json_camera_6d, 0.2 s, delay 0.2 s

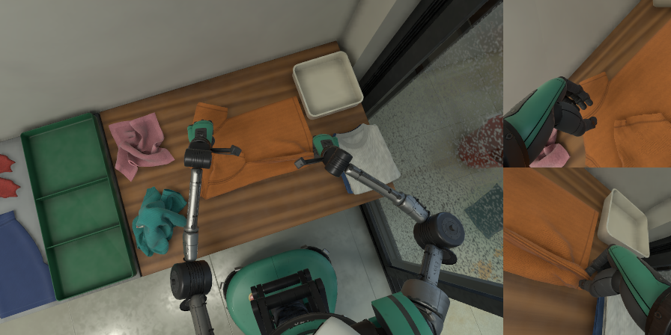R 218 -42 1143, 3 35 94, -9 -93 35, 0, tips 15 38 125, 17 53 126, 6 45 63, -10 43 56, -22 42 51. L -137 -96 1114, 0 16 99, 9 98 -16, 22, tips 15 -28 125, 21 -65 125, 4 -66 126, -12 -66 121, -28 -68 109. Base. Camera 1164, 0 -17 -99
{"right": {"position": [0.218, -0.042, 1.143], "rotation": [-0.996, 0.093, -0.005, -0.089, -0.933, 0.348], "gripper": 0.000, "thumb": [0.015, 0.038, 0.125], "index": [0.017, 0.053, 0.126], "middle": [0.006, 0.045, 0.063], "ring": [-0.010, 0.043, 0.056], "little": [-0.022, 0.042, 0.051]}, "left": {"position": [-0.137, -0.096, 1.114], "rotation": [0.996, -0.089, 0.016, 0.091, 0.983, -0.160], "gripper": 0.022, "thumb": [0.015, -0.028, 0.125], "index": [0.021, -0.065, 0.125], "middle": [0.004, -0.066, 0.126], "ring": [-0.012, -0.066, 0.121], "little": [-0.028, -0.068, 0.109]}, "base": [0.000, 0.000, 0.000]}

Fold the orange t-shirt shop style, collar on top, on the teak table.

{"right": {"position": [0.211, -0.067, 1.156], "rotation": [-0.977, 0.211, -0.030, -0.196, -0.833, 0.518], "gripper": 0.000, "thumb": [0.017, 0.056, 0.118], "index": [0.020, 0.036, 0.119], "middle": [0.006, 0.044, 0.063], "ring": [-0.010, 0.044, 0.055], "little": [-0.021, 0.041, 0.051]}, "left": {"position": [-0.138, -0.096, 1.114], "rotation": [0.996, -0.089, 0.016, 0.091, 0.983, -0.161], "gripper": 0.022, "thumb": [0.015, -0.028, 0.125], "index": [0.021, -0.065, 0.126], "middle": [0.004, -0.066, 0.125], "ring": [-0.012, -0.066, 0.122], "little": [-0.028, -0.068, 0.109]}, "base": [0.000, 0.000, 0.000]}
